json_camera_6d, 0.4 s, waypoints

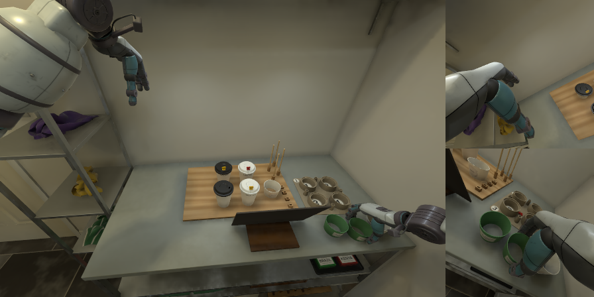R 579 334 742, -2 81 59, -11 -59 80, 82, tips 21 6 153, 34 110 155, 9 107 154. L -277 -185 580, 0 81 58, 12 58 -81, 119, tips 22 14 152, 30 -130 154, 6 -130 154. Base. Camera 750, 0 -81 -58
{"right": {"position": [0.579, 0.334, 0.742], "rotation": [-0.994, 0.051, -0.096, -0.107, -0.589, 0.801], "gripper": 0.082, "thumb": [0.021, 0.006, 0.153], "index": [0.034, 0.110, 0.155], "middle": [0.009, 0.107, 0.154]}, "left": {"position": [-0.277, -0.185, 0.580], "rotation": [0.993, -0.066, 0.098, 0.118, 0.579, -0.807], "gripper": 0.119, "thumb": [0.022, 0.014, 0.152], "index": [0.030, -0.130, 0.154], "middle": [0.006, -0.130, 0.154]}, "base": [0.000, 0.000, 0.000]}

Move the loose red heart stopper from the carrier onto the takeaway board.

{"right": {"position": [0.579, 0.299, 0.717], "rotation": [-0.994, 0.051, -0.096, -0.107, -0.589, 0.801], "gripper": 0.100, "thumb": [0.021, -0.002, 0.153], "index": [0.034, 0.118, 0.154], "middle": [0.009, 0.118, 0.154]}, "left": {"position": [-0.277, -0.185, 0.580], "rotation": [0.993, -0.066, 0.098, 0.118, 0.579, -0.807], "gripper": 0.119, "thumb": [0.022, 0.014, 0.152], "index": [0.030, -0.130, 0.154], "middle": [0.006, -0.130, 0.154]}, "base": [0.000, 0.000, 0.000]}
